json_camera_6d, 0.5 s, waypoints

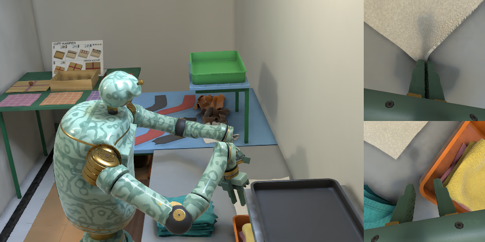R 208 295 1576, 29 87 39, 73 6 -68, 30. L 218 241 1907, 18 90 39, -92 30 -26, 2. Base. Camera 1027, -5 -92 -40
{"right": {"position": [0.208, 0.295, 1.576], "rotation": [0.619, -0.484, 0.618, 0.729, 0.061, -0.682], "gripper": 0.030}, "left": {"position": [0.218, 0.241, 1.907], "rotation": [0.356, 0.312, -0.881, -0.917, 0.298, -0.265], "gripper": 0.002}, "base": [0.000, 0.000, 0.000]}

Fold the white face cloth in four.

{"right": {"position": [0.212, 0.287, 1.616], "rotation": [0.379, -0.463, 0.801, 0.898, -0.026, -0.440], "gripper": 0.030}, "left": {"position": [0.218, 0.242, 1.907], "rotation": [0.357, 0.314, -0.880, -0.917, 0.296, -0.267], "gripper": 0.000}, "base": [0.000, 0.000, -0.001]}
